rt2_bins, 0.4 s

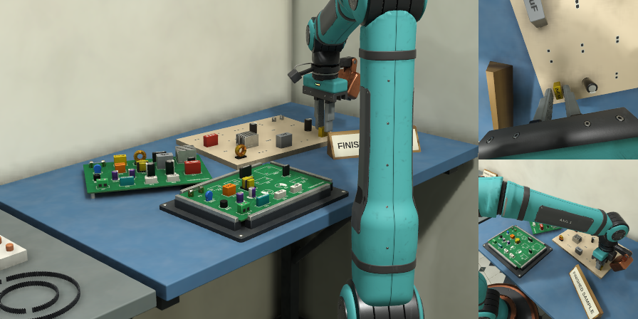R 467 -404 40, 0 0 -100, 98 -22 0, 21. Base. Camera -585 1161 601, 61 -72 -33, -77 -64 -1

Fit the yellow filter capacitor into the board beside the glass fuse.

0 128 128 124 128 128 128 206 128 128 128
